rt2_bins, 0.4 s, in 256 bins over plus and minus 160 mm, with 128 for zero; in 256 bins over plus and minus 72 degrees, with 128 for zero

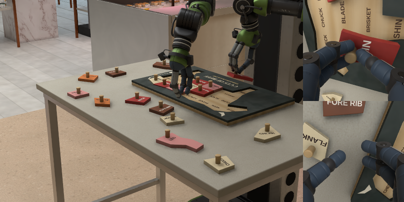R 439 83 935, -8 -4 -100, -92 -38 9, 21, tips 0 -19 146, 12 19 147, -12 19 147. L 189 94 972, 38 -5 -93, -92 13 -38, 2, tips 0 11 145, 12 -7 146, -12 -10 146. Base. Camera 1424 1324 1475, -54 -77 -34, -82 58 -2

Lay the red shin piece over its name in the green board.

0 168 151 114 128 128 137 212 128 128 128 128 128 128 128 128 128 108 121 95 130 150 142 255 128 128 128 128 128 128 128 128 128 128 128 128
